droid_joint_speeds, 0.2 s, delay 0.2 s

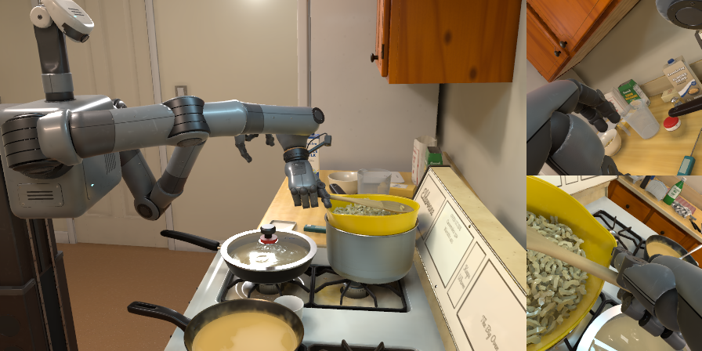R joints 100 6 -99 33 -92 99 -44, 634 35 1088, 15 6 -99, 0 -100 -6, 0, tips 57 100 78, 25 45 58, 6 44 53, -14 42 47. L joints 11 14 -19 139 -35 -99 38, 492 263 1204, 41 24 -88, -74 -46 -48, 65, tips 17 -6 124, 27 -87 124, 6 -88 125, -13 -40 67. Torso joints 770. Base. Camera 568 -1065 1507, -5 96 -28, 100 4 -3

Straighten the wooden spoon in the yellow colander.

[0.00, 0.00, 0.00, 0.00, 0.00, 0.00, 0.00, 1.00, 0.000, 0.000, 0.000, 0.000, 0.000, 0.000, 0.000, 0.000, 0.000, 0.000, 0.000, 0.000, 0.00, 0.00, 0.00, 0.00, 0.00, 0.00, 0.00, 0.33, 0.000, 0.000, 0.000, 0.000, 0.000, 0.000, 0.000, 0.000, 0.000, 0.000, 0.000, 0.000, 0.000, 0.000, 0.000, 0.00]
